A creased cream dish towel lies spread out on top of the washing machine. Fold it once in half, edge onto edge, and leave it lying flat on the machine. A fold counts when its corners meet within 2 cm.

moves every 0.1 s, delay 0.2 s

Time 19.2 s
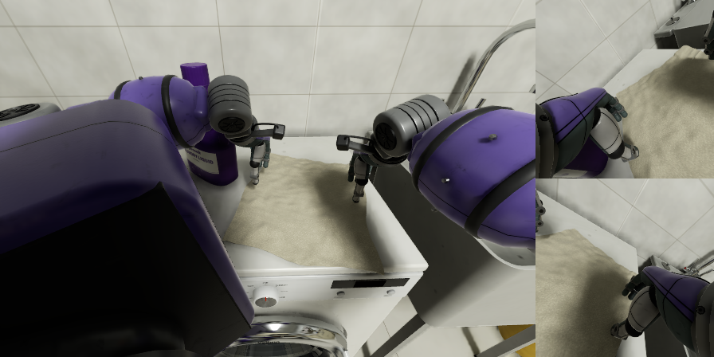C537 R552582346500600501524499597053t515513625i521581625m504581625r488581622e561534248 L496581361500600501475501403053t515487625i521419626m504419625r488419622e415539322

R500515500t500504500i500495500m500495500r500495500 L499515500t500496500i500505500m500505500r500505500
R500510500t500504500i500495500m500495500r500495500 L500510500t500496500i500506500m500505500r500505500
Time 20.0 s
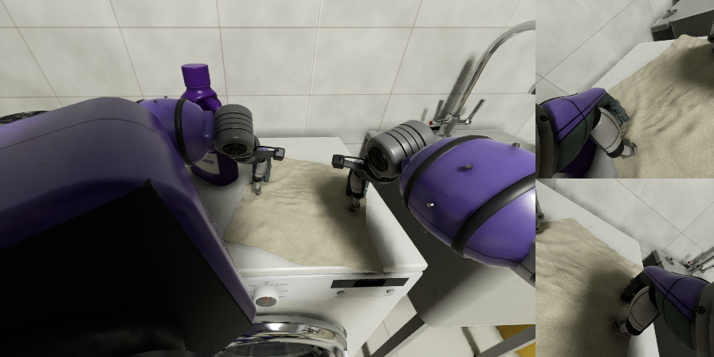C537 R552587346500600501525499597036t514518625i521569626m504569625r488569622e561538249 L496587361501600501475502403039t514484624i521429626m504431625r488431622e415539323

Rt501507500i500494500m500495500r500494500 Lt501493500i500507500m500505500r500505500
Rt501508500i500494500m500495500r500494500 Li500507500m500505500r500505500
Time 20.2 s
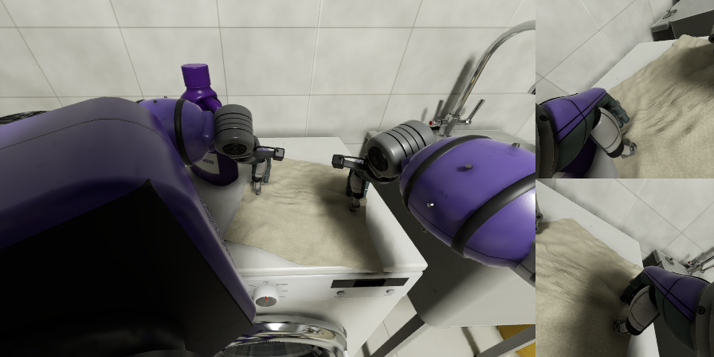C537 R552587346500600501525499597032t514518625i521566626m504566625r488566622e561538249 L496587361501600502475502403035t514484625i521433626m504435625r488434622e415539323

Rt501505500i500494500m500495500r500494500 Lt501492500i500507500m500505500r500505500
R502509502t501503499i500494500m500495500r500494500 Lt501492500i500507500m500505500r500505500
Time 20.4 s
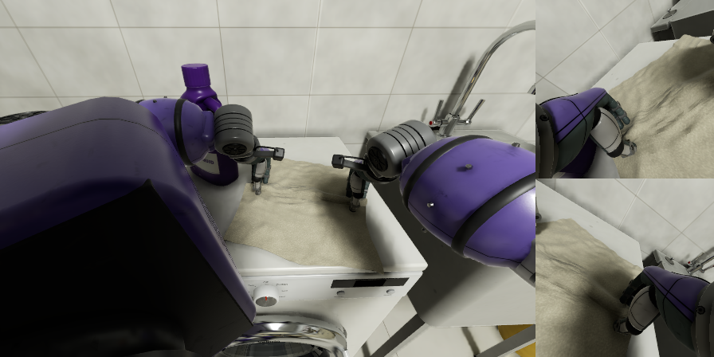C537 R552587346500600501525499597029t514519625i521562626m504562625r488562622e561538249 L496587361501600502475502403031t514483625i521436626m504438625r488437622e415539323

Ri500494500m500495500r500494500 Lt501491500i500507500m500505500r500505500
Ri500494500m500495500r500494500 Lt501490499i500508499m500505500r500505500
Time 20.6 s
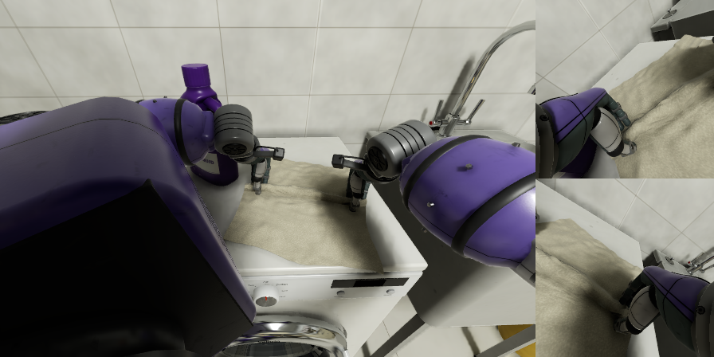C537 R552587346500600501525499597024t514519625i521557626m504558625r488558622e561538249 L496587361501600501475502403025t514481625i521442626m504442626r488441622e415539323

Ri500494499m500495500r500494500 Lt501489499i500508499m500505500r500505500
Ri500494499m500495500r500494500 Lt501489499i500507498m500506499r500506500
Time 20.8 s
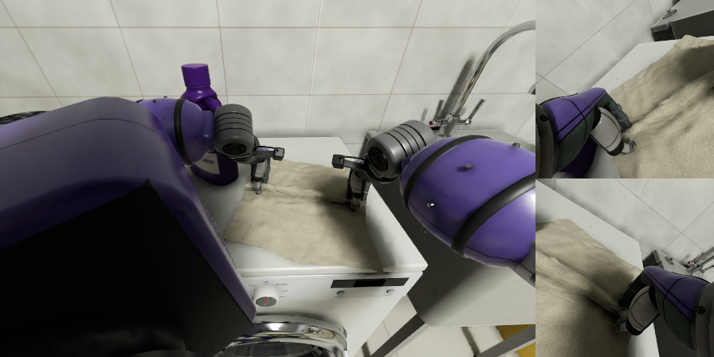C537 R552587346500600501525499597019t514520624i521554626m504555625r488554622e561538249 L496587361501600501475501403019t514479625i521446626m504445626r488444622e415539323

Ri500495499m500495500r500495499 Lm500505500r500506500
Rm500496500 Lt501490499m500505500r500505500
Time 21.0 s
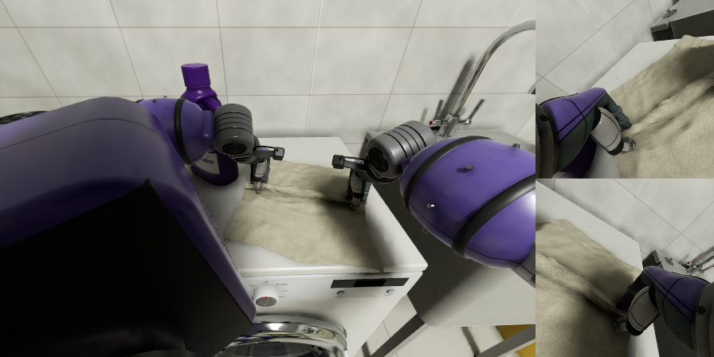C537 R552587346500600501525499597016t514521624i521550625m504552625r487551622e561538249 L496587361501600501475501403013t514477625i521450625m504448625r488447622e415539323

Rt501506500m500501500
Rt501515498i499495498m500499499 Lt501491499
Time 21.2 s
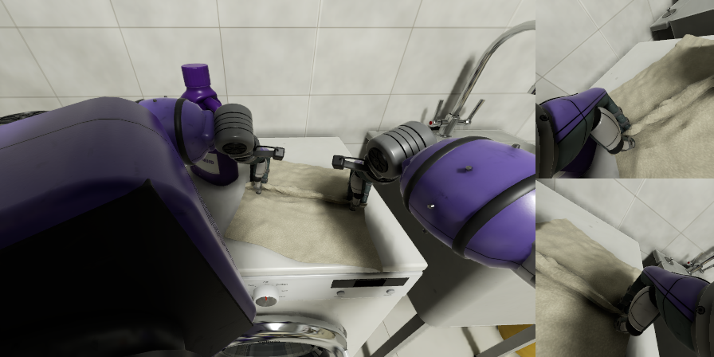C537 R552587346500600501525499597011t514521624i521547624m504548625r487548621e561538249 L496587361500600500474501403006t514474625i521453624m504452625r488451622e415539323

Rt502523495i499491496m500496498 Lt501491499
Rt502523494i499490495m500495498 Lt501492500
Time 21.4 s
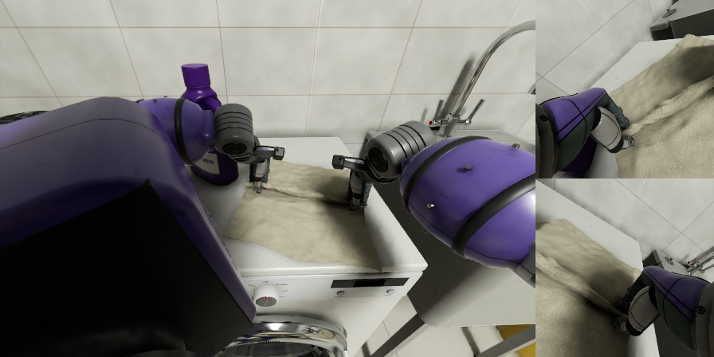C537 R552587346500600501525499597010t514522624i521546624m504548624r487547621e561538249 L496587361500600501475501403003t514472625i521453624m504454625r488452622e415539323

Rt502519494i499491495m501494498 Lt501492500
Lt501492500i500497501
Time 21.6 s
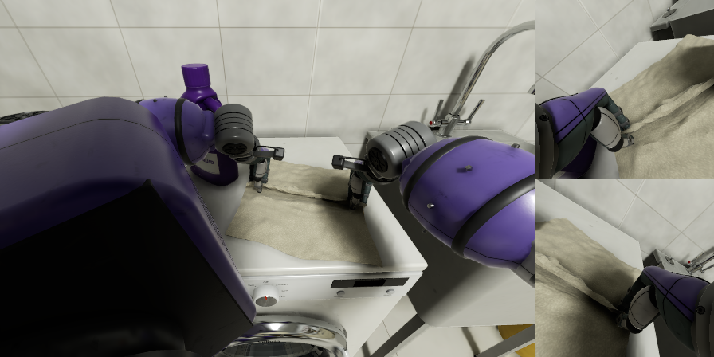C537 R552587346500600501525499597000t515530623i521544624m504546623r487547621e561538249 L496587361501600501474501403000t514468625i521453624m504454625r488453622e415539323

Lt501491498i500501500m500502499
Rt502519495 Lt502483495i499507498m500504498
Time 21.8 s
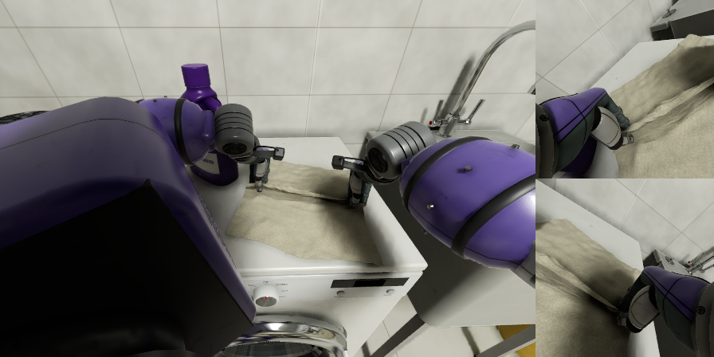C537 R552587346500600501525499597000t515531623i520545624m505545624r487547621e561538249 L496587361501600501474501403000t514467625i521452625m504453625r488453622e415539323

Lt503476491i499513495m501507497
Ri499489495 Lt503476490i498513494m501507496
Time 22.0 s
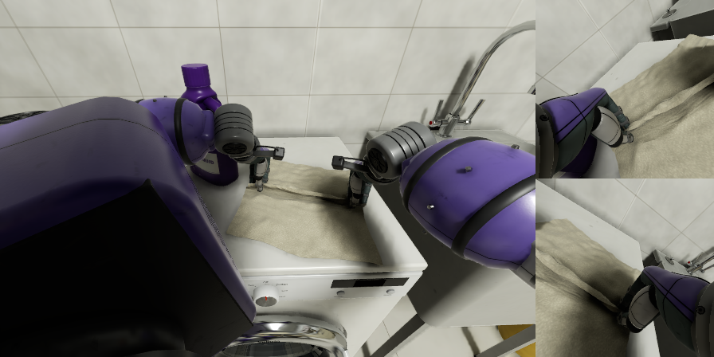C537 R552587346500600501525499597000t515531623i520545624m505545624r487547621e561538249 L496587361501600501474501403000t515465625i521450625m504453625r488453622e415539323

Lt502475490i498513494
Rm500495498
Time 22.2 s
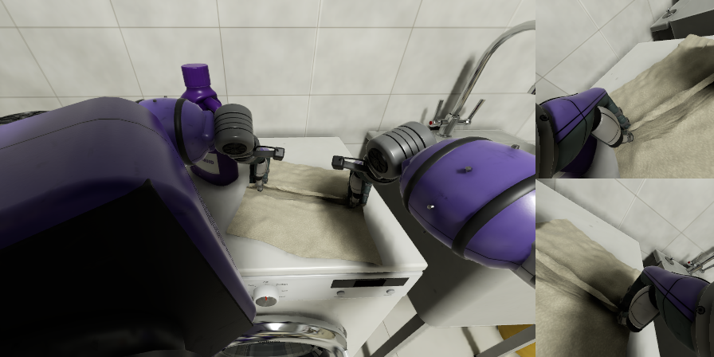C537 R552587346500600501525499597000t514532623i521546624m505545624r487547621e561538249 L496587361501600501474501403000t515465625i521451625m505453625r488453622e415539323

Rt502519494
R501503502 L499504503
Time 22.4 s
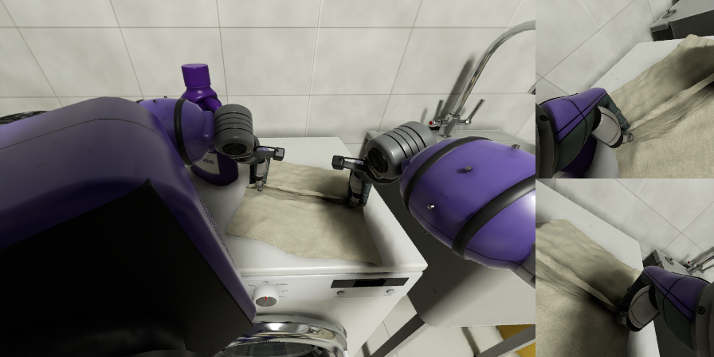C537 R552587346500600501525499597000t515531623i521545624m505545624r487547621e561538249 L496587361501600501474501403000t514465625i517451625m504454625r488453622e415539323

R501494501t503520494 L499496502
R501481500 L498483501500500500500
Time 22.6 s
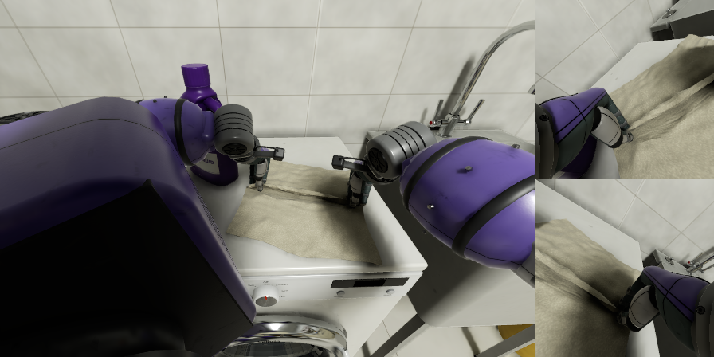C537 R552587346500600501525499597000t515531623i521545624m505545624r487547621e561538249 L496587361500600501475501403000t514465625i517451625m504454625r488453622e415539323

R500467497m499495497 L499467497
R499460493t502520493 L498459494499500500500
